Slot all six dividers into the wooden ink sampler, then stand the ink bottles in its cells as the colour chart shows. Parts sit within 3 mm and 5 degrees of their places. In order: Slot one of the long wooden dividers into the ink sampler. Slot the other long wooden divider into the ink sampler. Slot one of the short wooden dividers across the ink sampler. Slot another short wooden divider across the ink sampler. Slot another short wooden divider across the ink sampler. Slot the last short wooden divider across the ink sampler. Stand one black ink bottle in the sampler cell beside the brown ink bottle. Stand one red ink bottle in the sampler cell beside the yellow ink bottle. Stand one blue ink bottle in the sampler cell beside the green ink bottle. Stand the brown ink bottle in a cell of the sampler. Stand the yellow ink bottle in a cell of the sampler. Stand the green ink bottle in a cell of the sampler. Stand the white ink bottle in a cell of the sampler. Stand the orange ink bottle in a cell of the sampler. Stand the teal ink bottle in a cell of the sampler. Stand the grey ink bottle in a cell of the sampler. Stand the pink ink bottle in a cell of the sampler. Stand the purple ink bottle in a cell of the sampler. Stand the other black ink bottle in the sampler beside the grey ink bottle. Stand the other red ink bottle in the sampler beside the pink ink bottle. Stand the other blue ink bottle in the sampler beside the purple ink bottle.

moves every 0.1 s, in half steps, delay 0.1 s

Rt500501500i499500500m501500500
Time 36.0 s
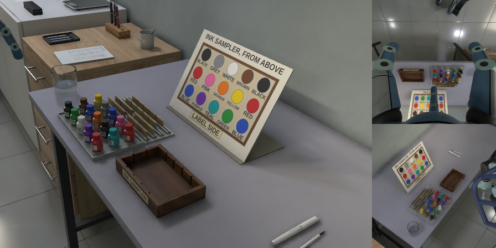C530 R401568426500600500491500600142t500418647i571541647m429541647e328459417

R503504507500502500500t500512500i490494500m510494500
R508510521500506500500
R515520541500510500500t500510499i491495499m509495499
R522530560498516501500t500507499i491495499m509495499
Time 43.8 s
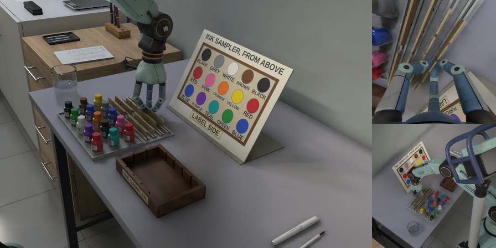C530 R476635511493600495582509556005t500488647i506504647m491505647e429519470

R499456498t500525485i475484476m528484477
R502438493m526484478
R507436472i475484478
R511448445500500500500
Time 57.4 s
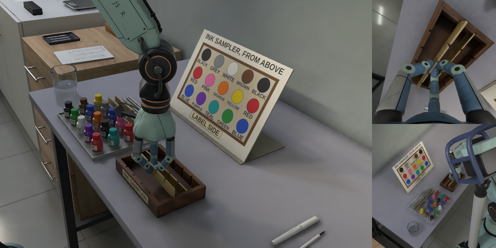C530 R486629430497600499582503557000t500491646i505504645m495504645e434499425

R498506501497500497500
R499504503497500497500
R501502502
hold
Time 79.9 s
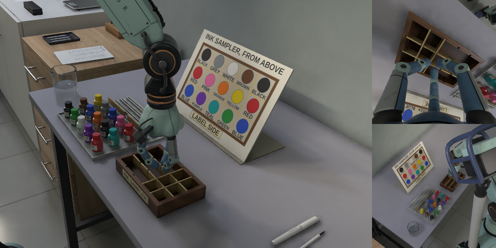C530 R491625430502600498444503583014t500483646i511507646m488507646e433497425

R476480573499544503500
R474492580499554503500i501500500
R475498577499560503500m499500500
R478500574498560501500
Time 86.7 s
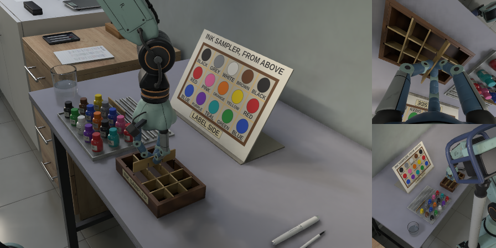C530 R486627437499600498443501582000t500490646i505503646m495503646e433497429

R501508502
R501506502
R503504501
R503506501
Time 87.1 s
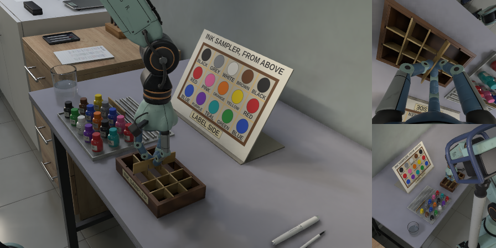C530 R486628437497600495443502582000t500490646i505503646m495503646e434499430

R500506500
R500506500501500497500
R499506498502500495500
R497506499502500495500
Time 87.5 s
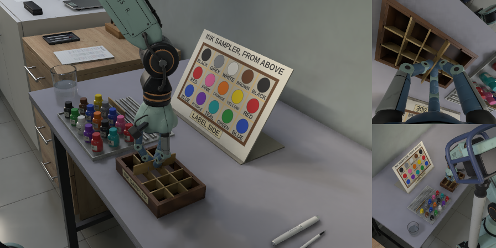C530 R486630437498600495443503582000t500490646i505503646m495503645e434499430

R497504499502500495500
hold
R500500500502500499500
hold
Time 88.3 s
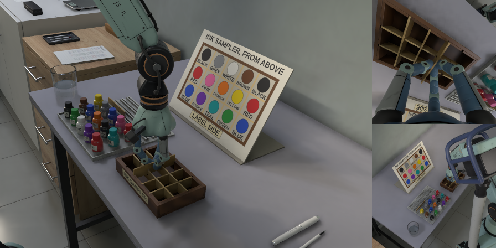C530 R486632437501600497443503582000t500490646i505503646m495503645e434499430

R500510500
hold
hold
hold
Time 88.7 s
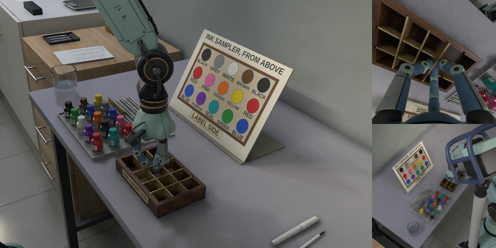C530 R486633437501600497443503582000t500490646i505503646m495503645e435500430

R500500500t500511494i486491490m514492491
R500498500t500499500i499500500m501500500
R500492500t500498500i502501500m498501500
R500484500t500496500i503502500m497502500
R500474500t500494499i507504499m494503499
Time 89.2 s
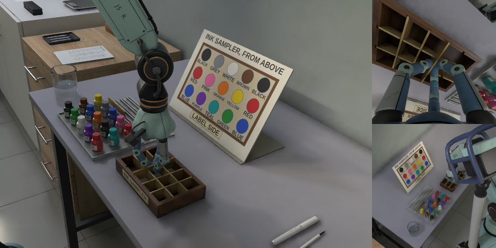C530 R486632437501600497443503582003t500488646i507504647m493504646e435500430

R499466503t500493500m494503500
R495458510500502500500t500498500i506503500m494503500
R492452524500506500500t500501501m496502501
R480464550499520503500
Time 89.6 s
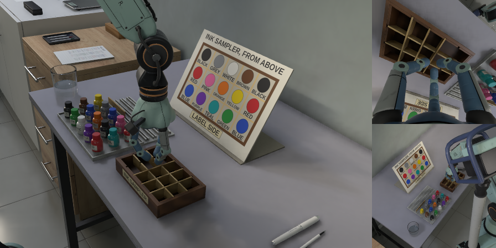C530 R486625438501600497444503583016t500481646i513508646m487508646e431495430

R470480573499532503500
R464490588498542501500
R463498590498550501500
R463500590499554503500
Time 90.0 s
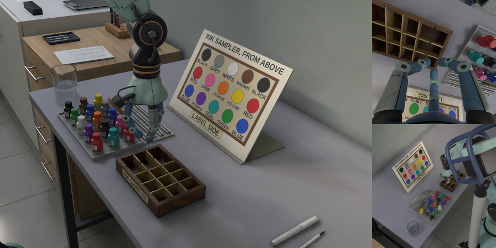C530 R480619452500600496464504593018t500483647i515509646m486509646e426491437

R462500593499558503500
R462500589498558501500
R464502586500558500500
R466502585500558500500
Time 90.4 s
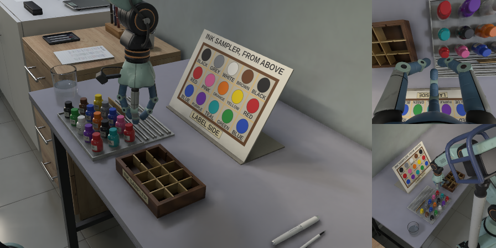C530 R471619472497600495506505600018t500483647i515509646m486509646e423491447

R464500588498560501500
R464500588498558501500
R463500590498558501500
R462502593498554501500
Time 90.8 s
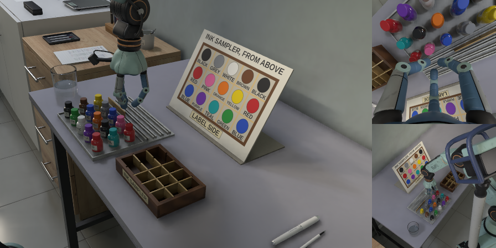C530 R463619491495600495548507587018t500483647i515509646m485509646e420493457

R462504589498548501500
R467518576497542499500
R475530560499532498500
R487534535502518499500
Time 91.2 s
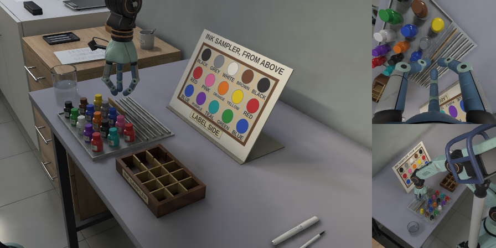C530 R455621510493600494577509564018t500483647i515509646m485509646e417498468

R496530512
R499518503500502500500
hold
hold
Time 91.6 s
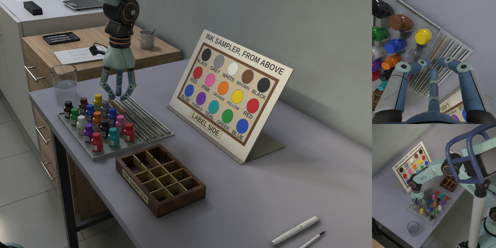C530 R453627515493600495582509557018t500483647i515509646m485509646e418503472

hold
hold
R500510500
R500522500
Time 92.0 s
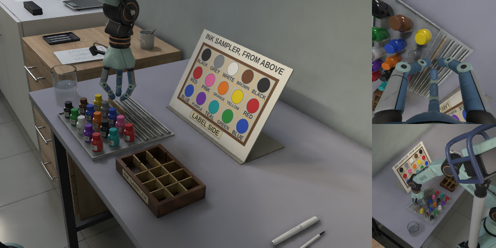C530 R453627515493600495582509557018t500483647i515509646m485509646e418503472

R500530500
R502530499
R502524499
R500518500
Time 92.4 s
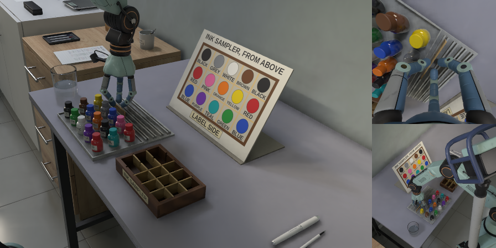C530 R453634515493600494582509557018t500483647i515509646m485509646e420507473

R500508500
R500502500
hold
hold
Rt500505500i497498500m504498500
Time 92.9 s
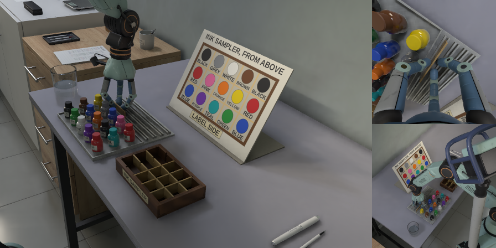C530 R453635515493600495582509557018t500483647i515509646m485509646e420508474

R497500499
Rt500506500i497498500m504497500
R497500499t500506500i496498500m504497500
Rt500500499i496498500m504497500
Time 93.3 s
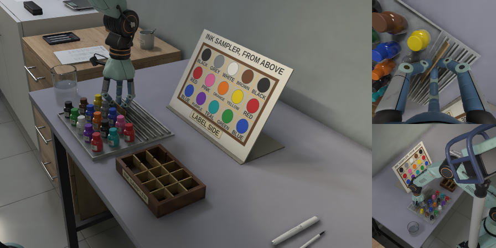C530 R453635515493600495582509557010t500488647i512507646m489507647e420508474

Rt500499499i496498500m502499500
Ri496497500m500500499
Ri496497500
R500490500i496497500
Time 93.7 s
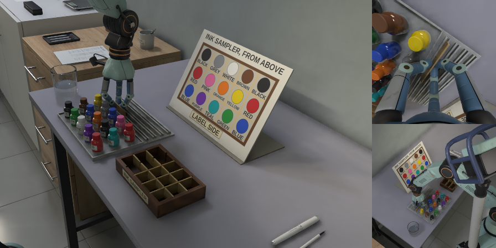C530 R453635515493600495582509557006t500488647i508505647m491505647e420508474

R500476500t500505497i495496496m506496497
R499458498t500514493i485491488m517490490
R502444493t500521487i476486479m525485481
R509438478501490502500t500522487i475485478m525485479
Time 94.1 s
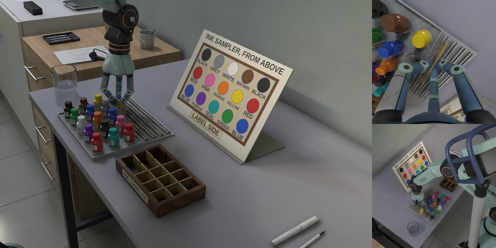C530 R453630515493600495582509557001t500489646i505503646m493504645e419504472

R516442458503478501500
R526464433503464501500m524486480
R534486415501452502500
R537496410501446502500
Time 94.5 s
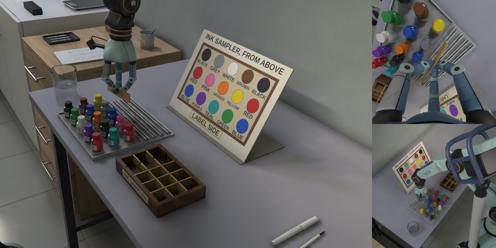C530 R456619506494600496572508569000t500490645i505503645m494504645e417495464

R535498410503442501500
R534500413503440501500
R533500415502440499500
R533500417504440499500
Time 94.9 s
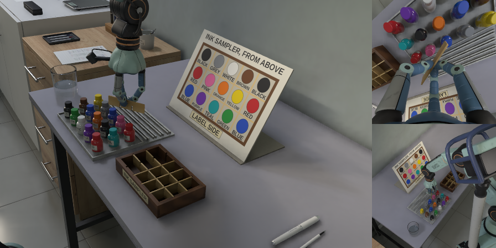C530 R464618486494600495536506593000t500490645i505503645m494504645e421492454

R531500418504440499500
R531500418502440499500
R533500415504440499500
R535500410504442499500
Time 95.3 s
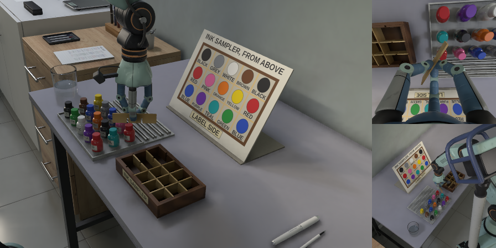C530 R471618468497600497491503600000t500490645i505503645m494504645e423490444

R535504406503444497500
R532518420503452497500
R522532439502464499500
R514536463500478500500
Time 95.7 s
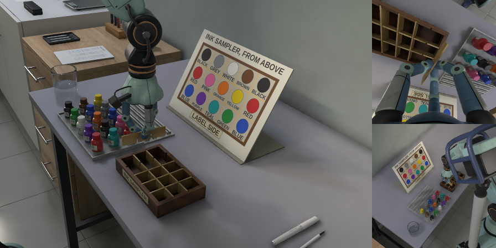C530 R479620449499600500452500588000t500490645i505503645m494504645e427490434

R505530485499490498500
R501518497
hold
hold
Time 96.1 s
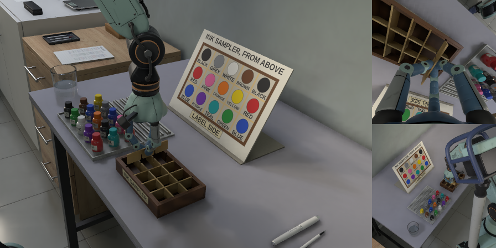C530 R481626444500600500443500582000t500490645i505503645m494504645e430494432

hold
hold
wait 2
R500502500495504504500
R498506501490506508500
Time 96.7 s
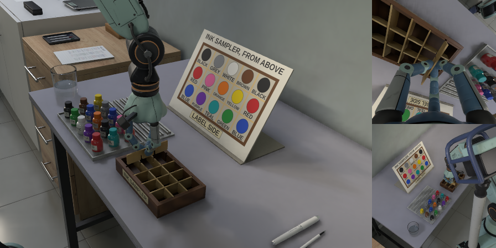C530 R481626444500600499444500583000t500490645i505503645m494504645e430494432

R500508500492504507500
R500508500
R500508500
R503506501
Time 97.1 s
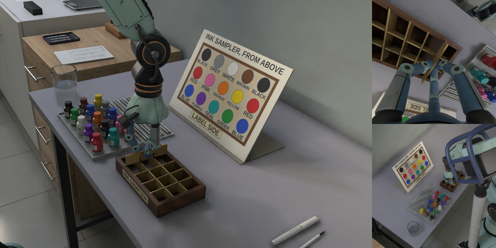C530 R480628444496600495446502584000t500490645i505503645m494504645e432497434

R503504501
R501504502
R500506500501500497500
R499506498503500497500
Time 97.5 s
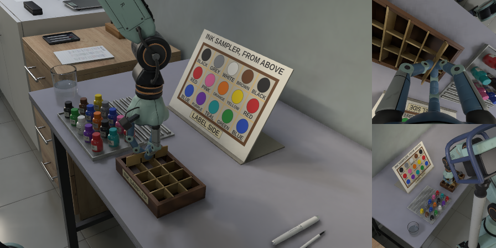C530 R481629444496600495446502584000t500490645i505503645m495504645e433498434

R497506499502500495500
R497504499502500495500
hold
hold
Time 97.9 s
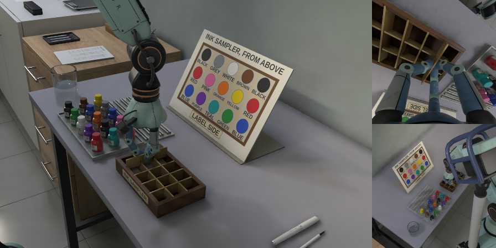C530 R480630444499600497446502584000t500490645i505503645m495504645e432497434

R500502500
hold
hold
hold
R500504500
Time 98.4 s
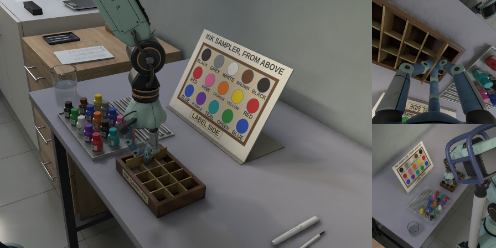C530 R480631444499600497446502584000t500490645i505503645m495504645e432497433

R500508500
R500510500
R500508500
hold
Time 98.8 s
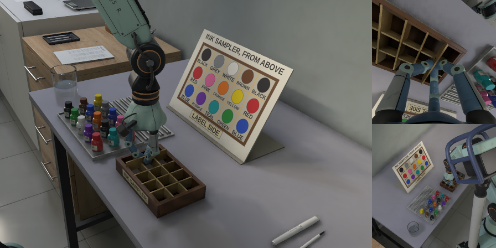C530 R480632444499600497446502584000t500490645i505503645m495504645e433498434

R500502500
hold
hold
R500498500t500515491i481488485m519489486
R500496500t500505497i493496496m507496496
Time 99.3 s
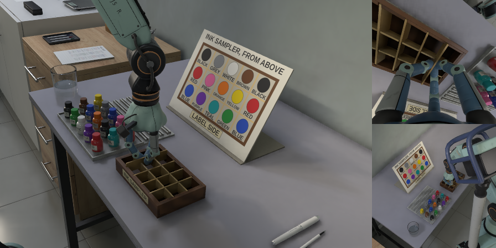C530 R480633444499600497446502584000t500490645i505503645m494504645e433499434

R500490500t500499500i501500500m499500500
R500484500t500497500i502502500m497502500
R500474500t500496500i504502500m496502500
R499466503502502499500t500485500i514508500m487507501
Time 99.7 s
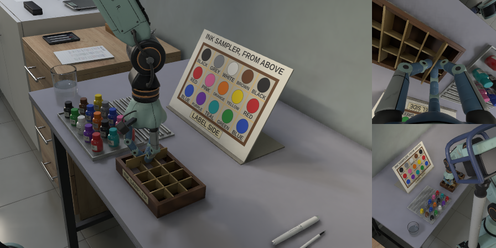C530 R480630444499600497446502584005t500487646i507505646m492505645e432497433

R490460512500506500500
R477456525500514500500t500492501i511506501m490505501
R462470542500534500500i506503501m495503501
R453488552500554500500
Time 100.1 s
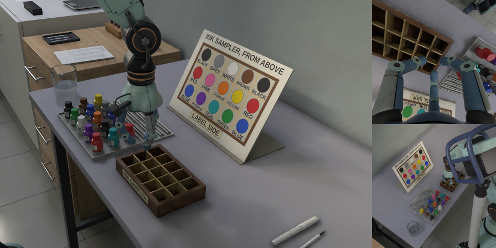C530 R477621448500600498454502589032t500474646i520512646m480512646e427491434

R454496555502560499500m498501500
R457498552502564499500
R458500548502564499500
R459500545502562499500
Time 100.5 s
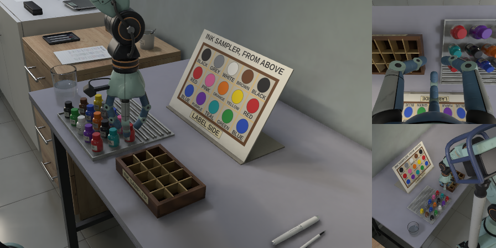C530 R467620459500600498499502600035t500475647i522513647m478513646e422487440

R460500547502562499500
R457500550502564499500
R454502553502564499500
R452504554503558501500
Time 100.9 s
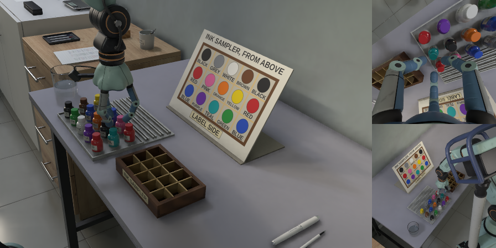C530 R457620470500600499545501589035t500475647i522513647m478513646e418485445

R462508542503538501500
R476512526502516499500
R488510513
hold
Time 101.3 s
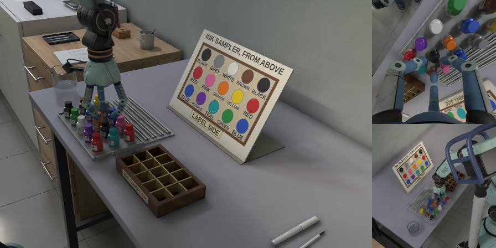C530 R450622478500600500565500576035t500475647i522513647m478513646e416485450

hold
hold
hold
R500512500t500506500i496497500m504498500
R500524500
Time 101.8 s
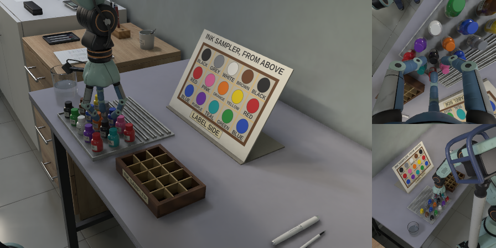C530 R450623478500600500565500576035t500475647i522513647m478513646e416485450

R502528499t500506500i496497500m504498500
R500526500500502500500t500506500i495497500m504498500
R500518500t500506500i495498500m504498500
R500510500t500506500i495498500m504497500
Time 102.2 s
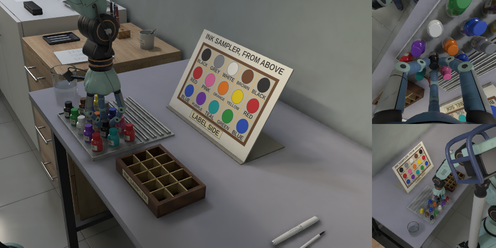C530 R450628478500600500565500576021t500483647i516509647m483510646e419488452

Rt500506500i495497500m504497500
Rt500503498i496497498m503498498
Rt500508495i490494494m510494494
R500500500t500512493i484491490m516491491
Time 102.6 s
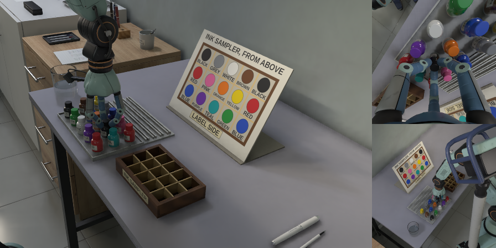C530 R450629478500600500565500576016t500486647i514508647m484509647e419489453

R500490500t500513493i484491490m516491491
R500478500
R501456497
R504438494
